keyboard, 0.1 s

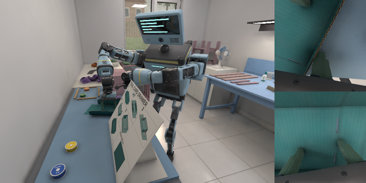R -203 483 857, 0 100 0, -99 0 -13, 80. L -69 473 929, -1 100 1, -15 -1 99, 0. Base. Camera 509, 0 38 92, 100 -1 0

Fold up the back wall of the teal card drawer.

L> d5 r9 s14
